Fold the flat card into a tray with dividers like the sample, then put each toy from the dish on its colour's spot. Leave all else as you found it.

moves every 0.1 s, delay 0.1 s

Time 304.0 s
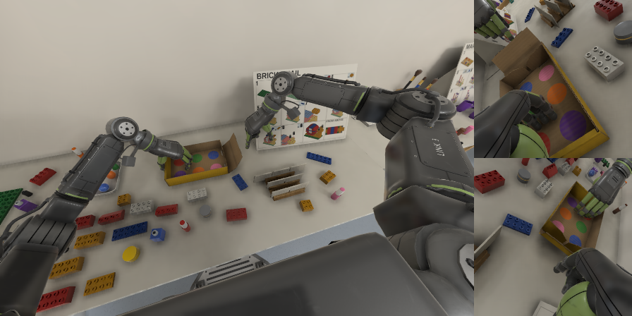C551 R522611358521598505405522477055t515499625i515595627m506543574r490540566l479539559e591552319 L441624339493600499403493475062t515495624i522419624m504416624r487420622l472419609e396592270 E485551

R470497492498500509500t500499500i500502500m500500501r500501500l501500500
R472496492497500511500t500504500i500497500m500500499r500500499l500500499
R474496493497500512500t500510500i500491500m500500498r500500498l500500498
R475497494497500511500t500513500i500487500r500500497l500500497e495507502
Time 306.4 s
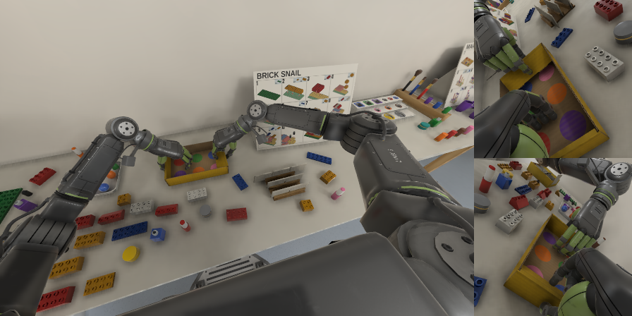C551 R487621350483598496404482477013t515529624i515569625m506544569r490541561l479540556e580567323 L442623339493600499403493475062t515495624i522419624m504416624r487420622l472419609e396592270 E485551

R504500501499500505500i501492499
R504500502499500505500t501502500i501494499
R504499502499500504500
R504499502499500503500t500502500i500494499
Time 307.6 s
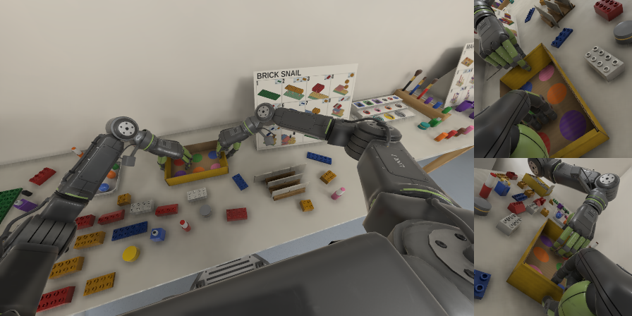C551 R490621350473596494407473477001t516538622i515564625m506543568r490541561l478540555e584571320 L442623339493600499403493475063t515495624i522419624m504416624r487420622l472419609e396592270 E485551

Rt501506499i502488497m500501498r500500499l501500498
R501501501t501507498i502487496r500500498l501501498
R501505501t501508498i502486496m500500498r500501498
R502509500t500507498m500500498r500501498l500501498
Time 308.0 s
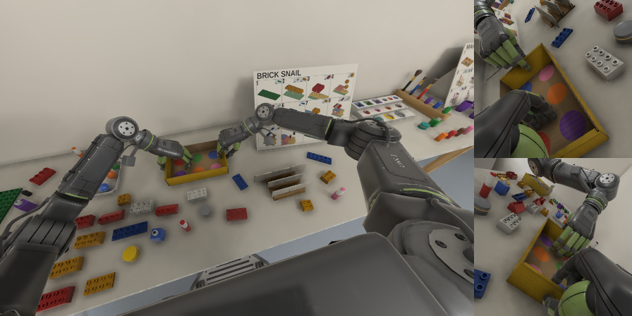C551 R490621350473596494407472477000t516539622i516563625m506544566r490542558l479541553e584571320 L442623339493600499403493475063t515495624i522419624m504416624r487420622l472419609e396592270 E485551

R502512500t500506498i501487496m500500498r500501498
R501514500t500504499i501487496m500501498
R501517500500500497500i501488497
R500517501500500496500
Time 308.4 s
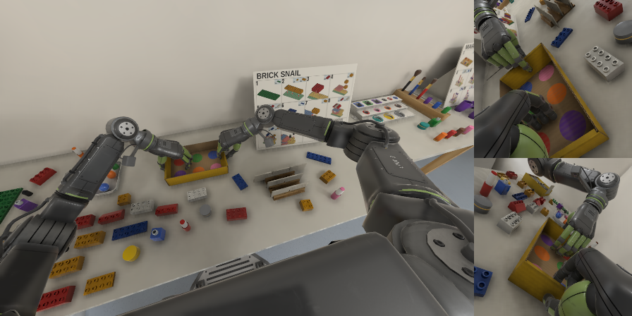C551 R489624351473596494407472477000t516540622i515565625m507545563r490543556l478541551e583572320 L441624339493600499403493475063t515495624i521419624m504416624r487420622l472419609e396592270 E485551

R501514501501500495500
R501514500501500494500
R501514500500500495500t500504499
R501514500500500496500
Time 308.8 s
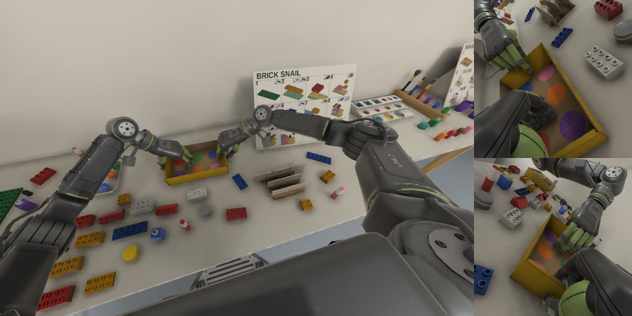C551 R489624351477597496406476477001t516539622i515565625m507545562r490543556l478541551e582571321 L441624340493600499403493475063t515495624i521419624m504416624r487420622l472419609e396592271 E485551

hold
R501513500499500497500
hold
hold
R501516500500500497500
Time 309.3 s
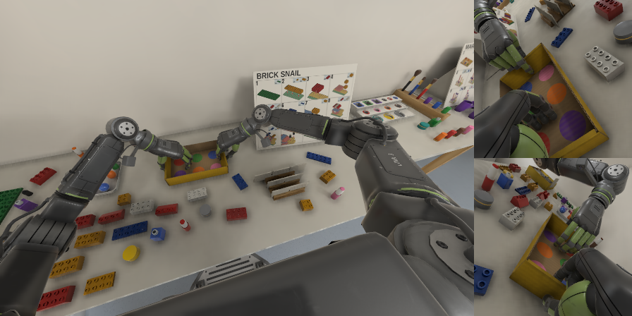C551 R489624351478597496405478477001t516539622i515565625m507545561r490543556l478541551e582570322 L441623340493600499403493475063t515495624i521419624m504416624r487420622l472419609e396592270 E485551

R501518500500500496500
R501518500500500495500
hold
R502518500499500496500
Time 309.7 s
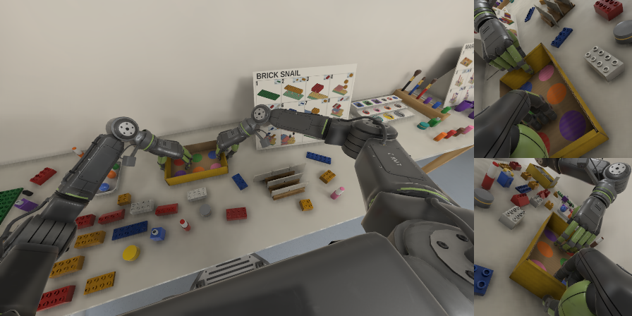C551 R489624351480598497405479477002t516539622i515565625m507545560r490543556l478541551e581570322 L441624340493600499404493475063t515495624i521419624m504416624r487420622l472419609e396592271 E485551

hold
hold
R502520500499499496500
R501522500499499495500
R501523500499500494500
